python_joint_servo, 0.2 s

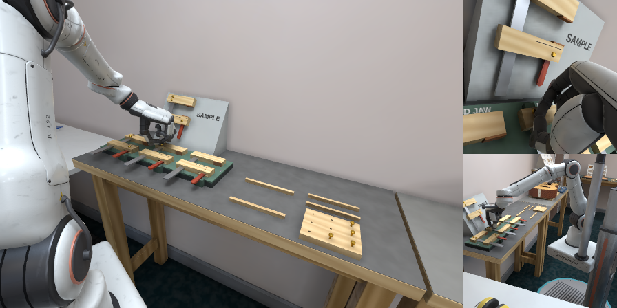R joints -60 16 102 -68 73 82, 475 422 40, 9 -2 -100, 94 -32 9, 0, tips 24 57 154, 28 73 155, 9 64 90, -15 61 80, -31 59 73. Torso joints 387. Base. Camera 95 -330 392, 65 63 -42, 72 -69 6
arm.servo_j([-1.046, 0.283, 1.776, -1.195, 1.269, 1.437])
arm.gripper.move(0.000)
arm.move_thumb(0.024, 0.057, 0.154)
arm.move_index(0.028, 0.073, 0.155)
arm.move_middle(0.009, 0.064, 0.090)
arm.move_ring(-0.015, 0.061, 0.080)
arm.move_little(-0.031, 0.059, 0.073)
torso.move(0.387)
base.move(0.000, 0.000, 0.000)

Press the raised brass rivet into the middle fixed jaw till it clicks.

arm.servo_j([-1.046, 0.286, 1.777, -1.196, 1.269, 1.438])
arm.move_thumb(0.026, 0.066, 0.150)
arm.move_index(0.029, 0.065, 0.152)
arm.move_middle(0.009, 0.064, 0.089)
